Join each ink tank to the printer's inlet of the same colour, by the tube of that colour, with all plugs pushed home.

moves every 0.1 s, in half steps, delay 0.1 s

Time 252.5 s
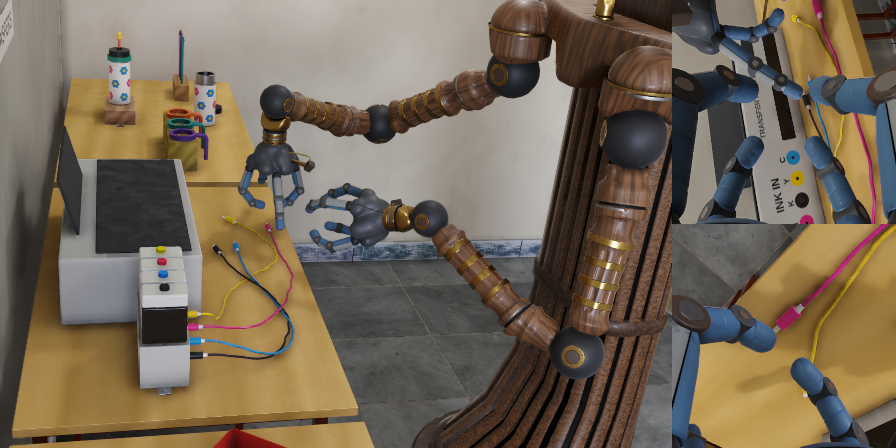C524 R476727767500600500402500479026t500477663i646500657m500523663r354500657e546684838 L509709723418528550554568550066t500543679i543500679m500458679r457500679e645733633

R501552498499516502500e501480521
R501554498499514502500e500480518
R502546501500510500500e498482513
R503530499e499490506
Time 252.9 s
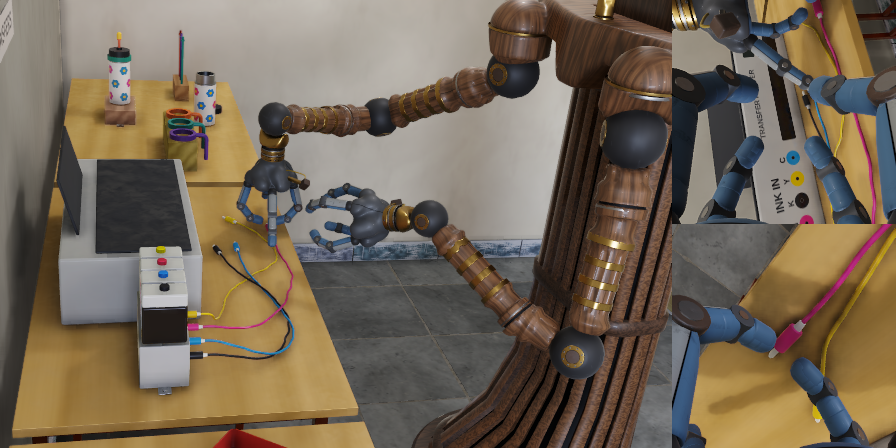C524 R476738767500600501401500488026t500477663i646500657m500523663r354500657e546680842 L509709723418528550554568550066t500543679i543500679m500458679r457500679e645733633

R503514499
hold
hold
hold
hold
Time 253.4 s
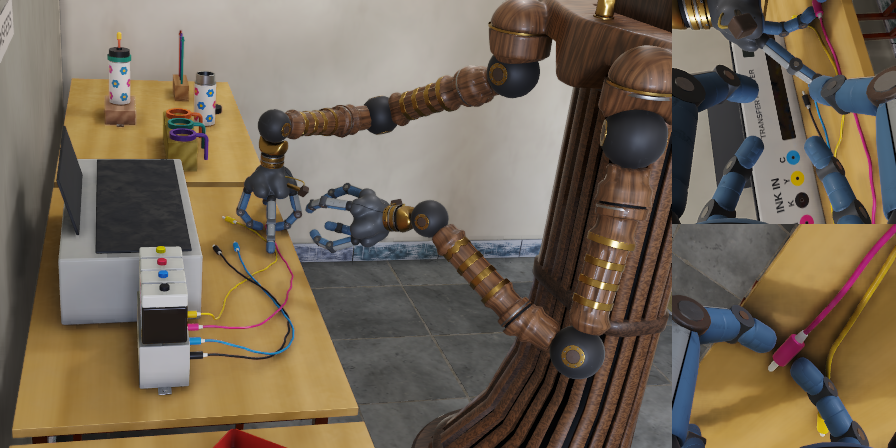C524 R476740767500600500401500489025t500477663i646500657m500522663r354500657e546680842 L509709723418528550554568550066t500543679i543500679m500458679r457500679e645733633

L504500497
L504500496
hold
hold
hold
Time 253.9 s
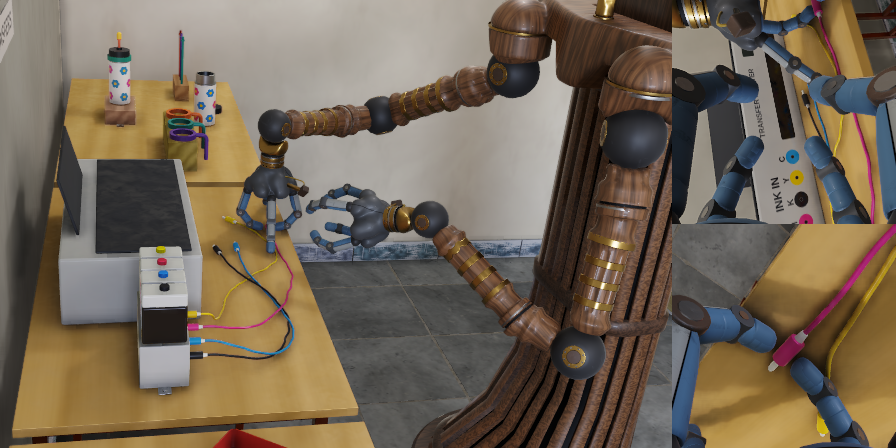C524 R476740767500600500401500489025t500477663i646500657m500522663r354500657e546680842 L509709722418528550554568550066t500543679i543500679m500458679r457500679e645732633

Rt500505500m500495500
hold
Rt500505500m500495500
Rt500505500m500495500
Rt500505500m500495500
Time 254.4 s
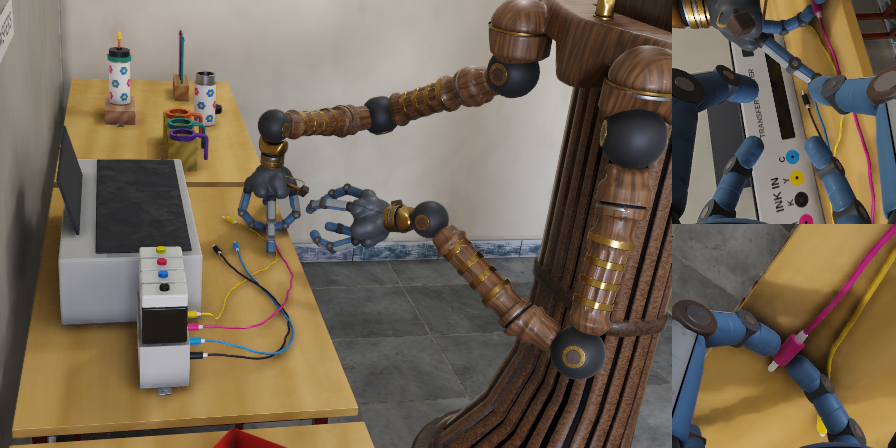C524 R476740767500600500401500488012t500484663i646500657m500516663r354500657e546680842 L509709722418528550554568550066t500543679i543500679m500458679r457500679e645732633

Rt500505500m500495500
Rt500500499m500499499
Rt500502497i496500503m500496496r503500502
Rt500503496i492500506m500493494r507500506
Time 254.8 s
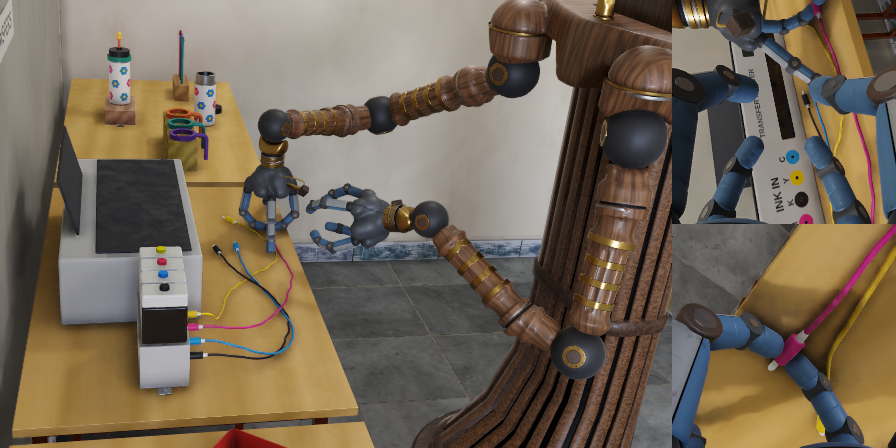C524 R476740767500600500401500488010t500485662i644500659m500515662r356500659e546680842 L509709722418528550554568550066t500543679i543500679m500458679r457500679e645732633

Rt500504497i492500506r508500506
Ri492500506r508500506
R503494499i492500506r508500506
R503486499i492500506r508500506
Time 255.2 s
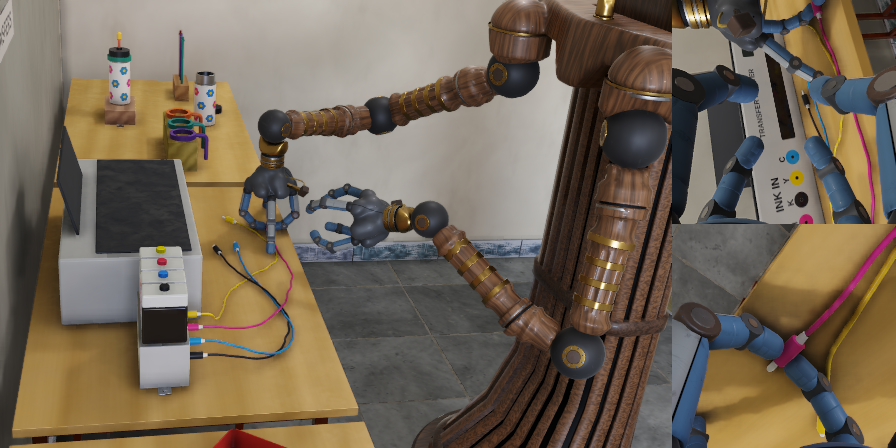C524 R476740767500600500401500488009t500486662i638500664m500514662r363500665e546680842 L509709722418528550554568550066t500543679i543500679m500458679r457500679e645732633

R501474498i492500505r508500505
R500464496500498500500i492500505r508500505
R502458492500492500500i492500505r508500505
R500460487500482500500i492500504r508500505
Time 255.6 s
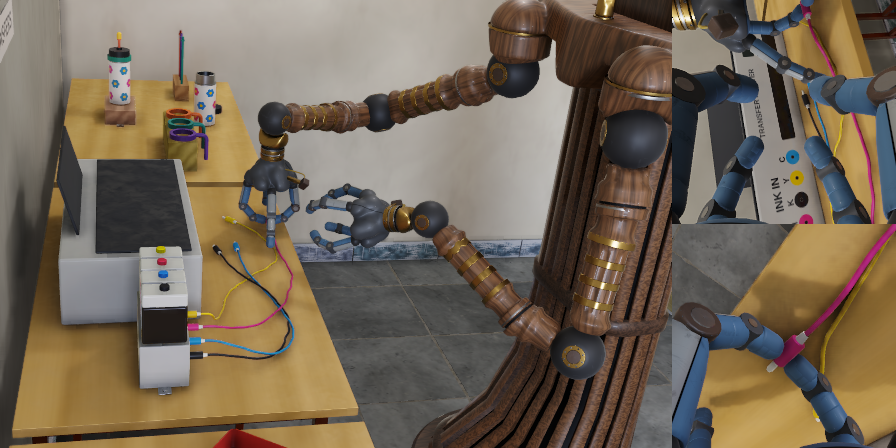C524 R476733766500600500401500486009t500486662i628500670m500514662r373500671e545677842 L509709722418528550554568550066t500543679i543500679m500458679r457500679e645732633

R497470479500474500500i492500504r509500505
R496478473500468500500i493500504e474472489
R495482470500464500500e471472486
R493484470500464500500i496500503r503500501e474476485
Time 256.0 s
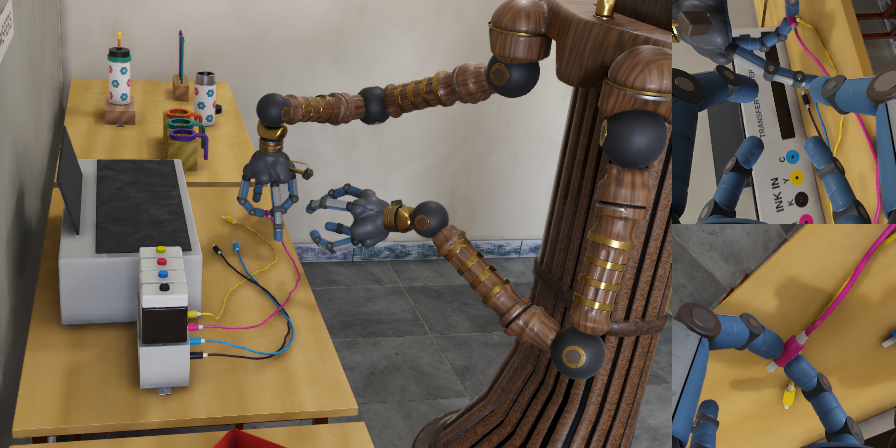C524 R474728761500600500407500463009t500486662i619500675m500514662r381500676e539671841 L509709722418528550554568550066t500543679i543500679m500458679r457500679e645732633

R496488469500464500500
R495486470500462500500i497500501r503500501
R495486470500462500500
R495486470499464502500
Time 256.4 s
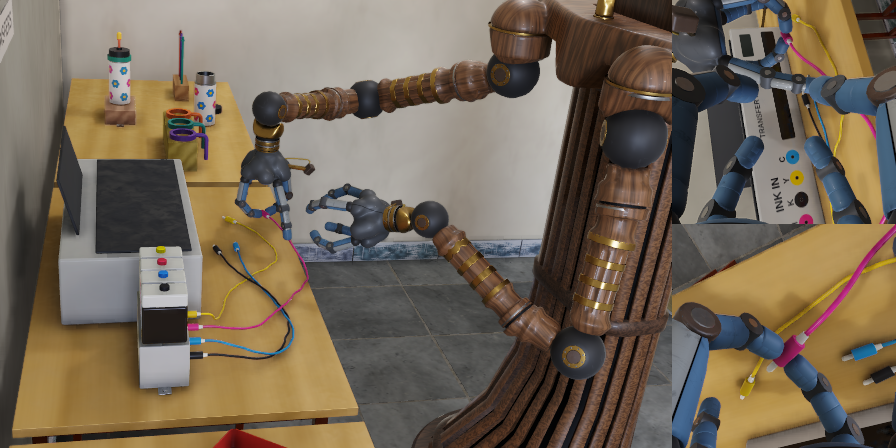C524 R472725754500600500422500437009t500486662i615500677m500514662r384500677e534667837 L509709722418528550554568550066t500543679i543500679m500458679r457500679e645732633

R495486470499464502500
R495488470500466500500
R496488473500470500500e478478482
R497490479500476500500
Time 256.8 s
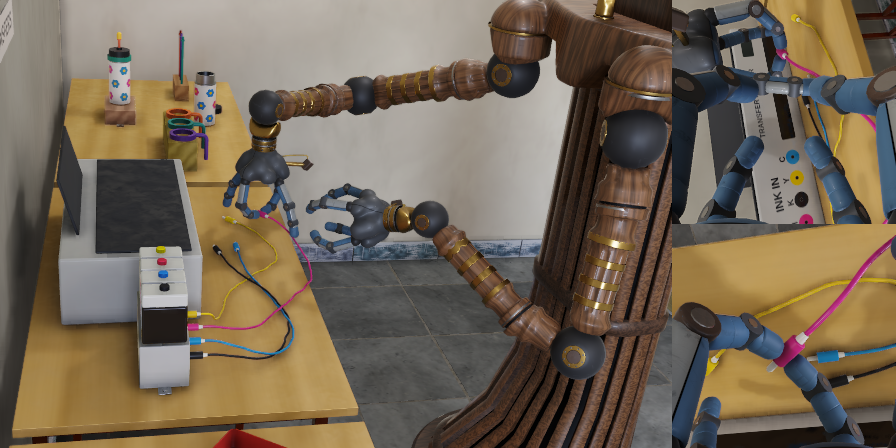C524 R471723748500600500441500419009t500486662i615500677m500514662r384500677e530663833 L509709722418528550554568550066t500543679i543500679m500458679r457500679e645733633

R499492488499484502500
R501494494499492502500
hold
hold
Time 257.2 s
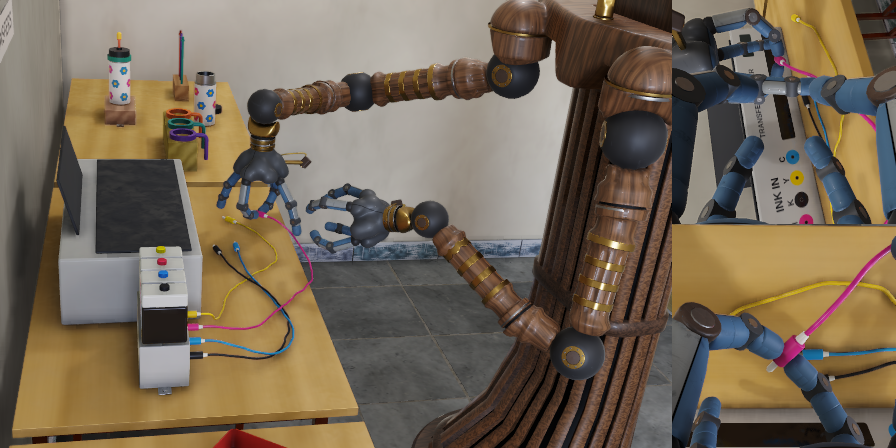C524 R470722746499600500448500415009t500486662i615500677m500514662r384500677e529661832 L509709722418528550554568550066t500543679i543500679m500458679r457500679e645733633

R504498497500500500500
hold
R503498499
L500500500t500497500i497500500m500504500r503500500
L489504508t500495500i494500500m500506500r505500500
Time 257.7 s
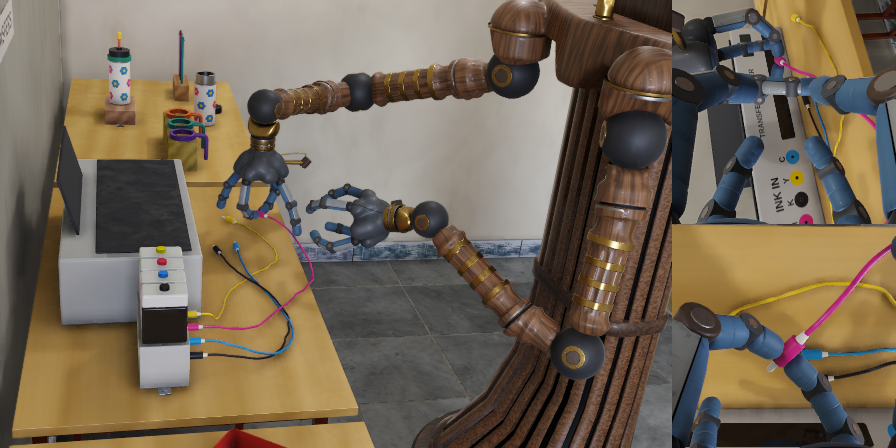C524 R470722746500600500448500415009t500486662i615500677m500514662r384500677e529661832 L509709723418528550554568550063t500541679i542500679m500459679r459500679e645733633

L476508517t500495500r505500500
L470510520t500495500i494500500m500506500r505500500e493512563
L470510520t500495500i494500500m500506500r505500500e494512569
L470512520t500495500i494500500m500506500r505500500e484504541
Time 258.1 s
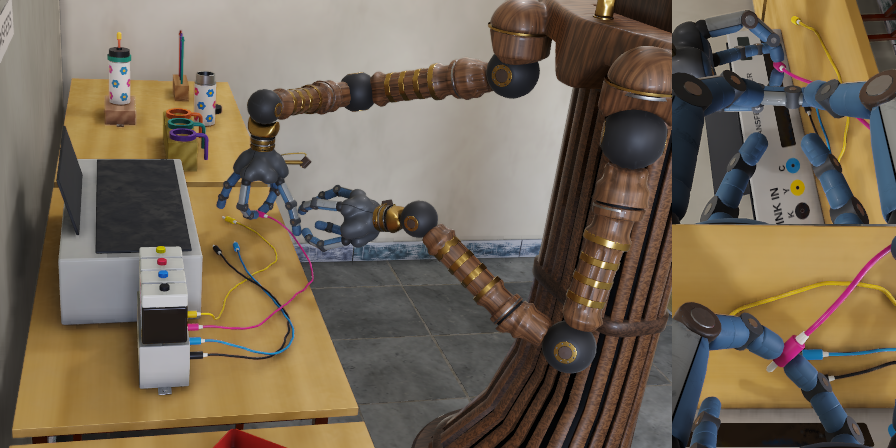C524 R470722746500600500448500415009t500486662i615500677m500514662r384500677e529661832 L502711727418528550554568550051t500536679i535500679m500465679r464500679e642735645

L470512519t500495500i494500500m500506500r505500500e468496506
L469512518t500495500i494500500m500506500r506500500e453488478
L460514522t500495500i494500500m500506500r506500500e434478462
L452512529t500495500i494500500m500507500r506500500e419470457
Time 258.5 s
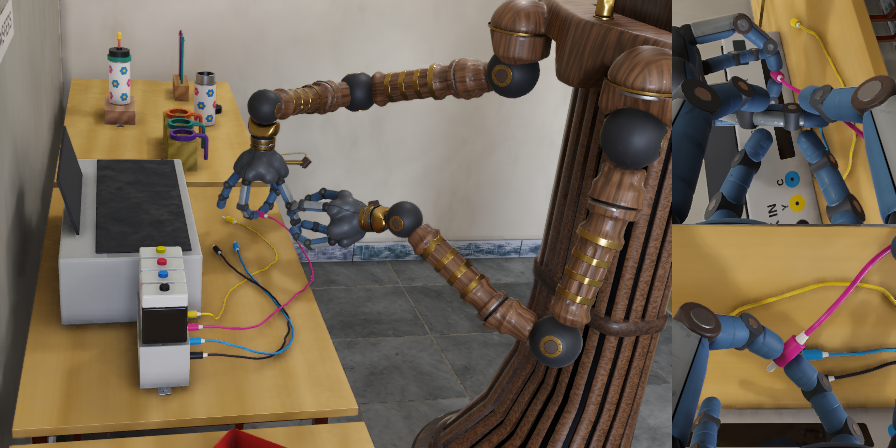C524 R470722746500600500448500415009t500486662i615500677m500514662r384500677e529661832 L492715733418529550554568550036t500529679i528500679m500473680r471500679e632732642

L448514532t500495500i494500500m500507500r506500500e412466460
L445516533t500495500i494500499m500507499r506500500e419468479
L444514535t500495500i494500499m500507499r506500499e428472500
L458510526t500495500i494500500m500507500r506500500e447478507
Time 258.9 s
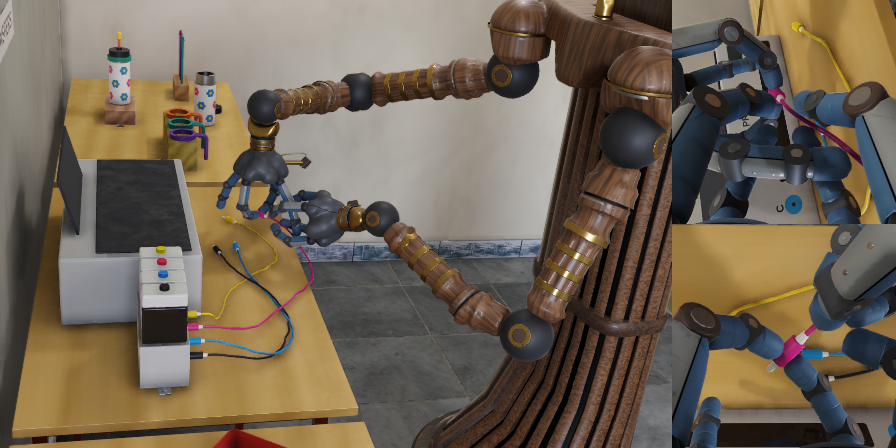C524 R470722746500600500448500415009t500486662i615500677m500514662r384500677e529661832 L481719740418528550554568550023t500523679i522500679m500480679r477500679e615726638

L478504513t500495500i495500500m500506500r506500500e469486504
L493500505t500495500i495500500m500506500r505500500e484494501
L498498499t500495499i494500499m500507499r506500499e491496500
Lt500495500i494500500m500506500r506500500e494496499
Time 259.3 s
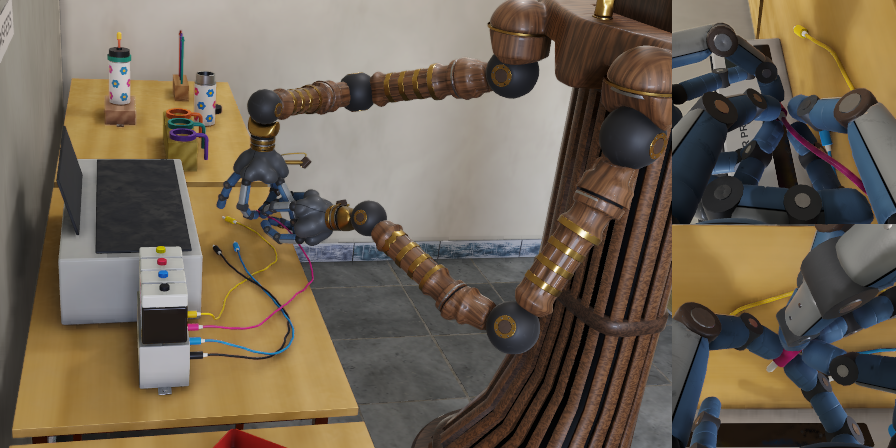C524 R470722746500600500448500415009t500486662i615500677m500514662r384500677e529661832 L478720742418528550554568550009t500516679i515500679m500488680r484500679e611724639

L500498500t500495500i495500500m500506499r505500500
Lt500495500i497500500m501501499r506500500
Rt500505497m502494497 Lt500494500i500500499r507500499
L502498501t500499500r507500499
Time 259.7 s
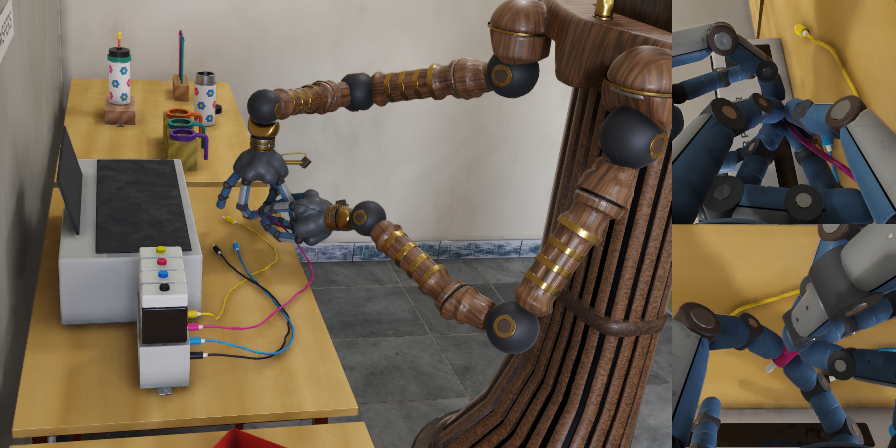C524 R470722746500600500448500415009t500486662i615500677m499514662r384500677e529661832 L477720742418528550554568550005t500512680i514499680m500487680r488500680e611724639

L500498500t500500499r509500501
L500498500t500496498i496501498m500505497r508500499
Lt500491496i490500495m500511494r511499492
hold
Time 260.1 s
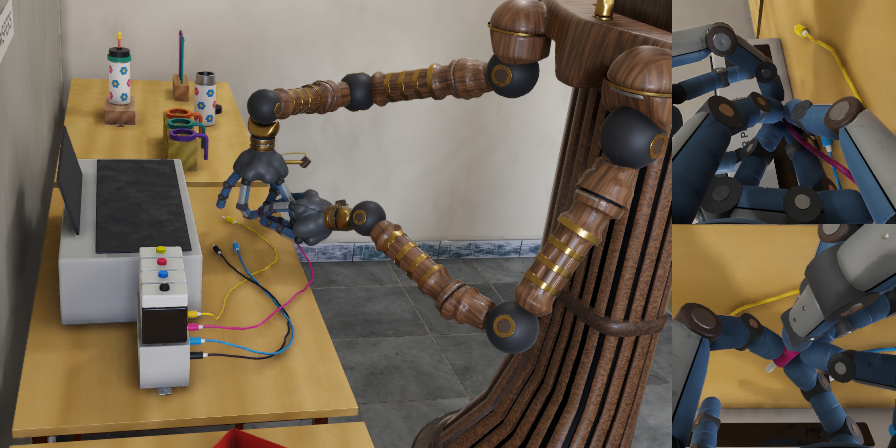C524 R470722746500600500448500415009t500486662i615500677m499514662r384500677e529661832 L477720742418528550554568550003t500511679i513500679m500488679r491500683e611724639

Lt500492496i490500495m500511495r511500490
Rm503493495 Lt500492496i489501495m500512494r512501491
Lt500491495i488501494m500513493r514501491
Rm502494496 Li487501493m500514492r515500490
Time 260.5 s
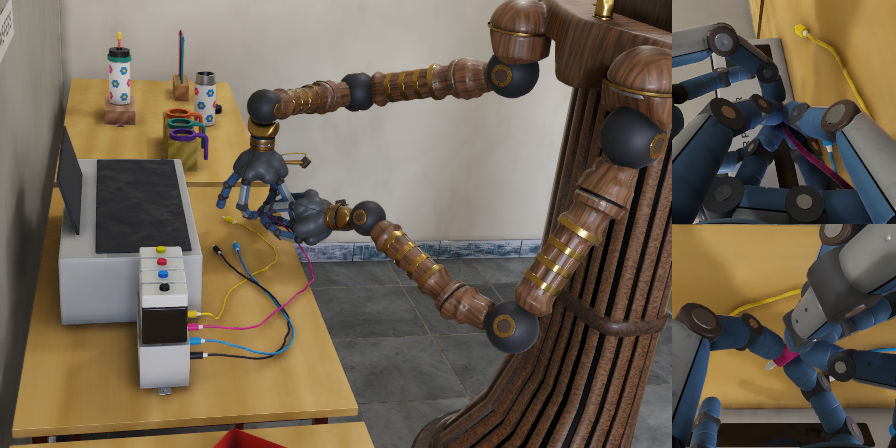C524 R470722746500600500448500415009t500486662i615500677m499515662r384500677e529661832 L477720742418528550554568550001t500510679i512499679m499489679r490500680e611724639

Rt500502499m501497498 Lt500489494i486501492m501515491r516500490
R501496498t500499500m500501500 Li485501491m501517491r518500489
R498496499 Lt500488493i483501490m501518489r519500488
R494494504t500498500m500502500 Li484501491m501517490r518500489
